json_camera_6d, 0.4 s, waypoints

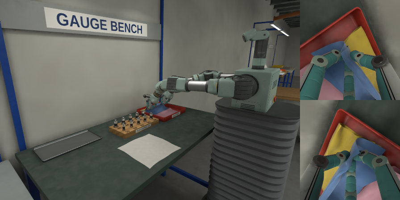R 117 27 1637, -43 69 59, 61 70 -38, 5, tips 0 -8 146, 8 7 147, -9 8 147. L -12 65 1496, -42 69 59, -61 -70 38, 5, tips 0 9 147, 9 -7 147, -8 -7 147. Base. Camera 1372, 0 -97 -26
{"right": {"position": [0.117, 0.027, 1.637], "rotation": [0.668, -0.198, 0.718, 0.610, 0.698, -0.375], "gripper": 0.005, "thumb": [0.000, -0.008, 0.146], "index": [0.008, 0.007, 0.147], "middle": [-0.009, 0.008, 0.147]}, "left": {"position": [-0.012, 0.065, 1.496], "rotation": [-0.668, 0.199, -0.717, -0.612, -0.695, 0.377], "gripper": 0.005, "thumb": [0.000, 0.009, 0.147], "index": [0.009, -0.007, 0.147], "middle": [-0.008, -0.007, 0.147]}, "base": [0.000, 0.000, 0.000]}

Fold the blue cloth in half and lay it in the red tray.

{"right": {"position": [0.120, 0.021, 1.632], "rotation": [0.668, -0.199, 0.717, 0.615, 0.691, -0.380], "gripper": 0.000, "thumb": [0.000, -0.003, 0.144], "index": [0.009, 0.005, 0.146], "middle": [-0.008, 0.004, 0.147]}, "left": {"position": [-0.009, 0.058, 1.491], "rotation": [-0.668, 0.201, -0.716, -0.617, -0.688, 0.382], "gripper": 0.000, "thumb": [0.000, 0.003, 0.144], "index": [0.009, -0.005, 0.147], "middle": [-0.008, -0.005, 0.147]}, "base": [0.000, 0.000, 0.000]}
